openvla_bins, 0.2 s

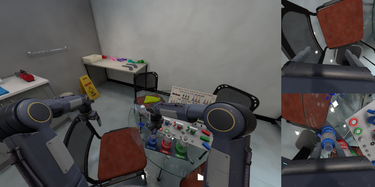R 95 267 667, 0 82 58, 82 -33 47, 39. L -355 222 688, 0 82 57, 99 7 -11, 110. Base. Camera 759, 0 -82 -57

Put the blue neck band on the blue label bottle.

128 128 128 128 128 128 116 128 128 128 128 128 128 255 128 128 128
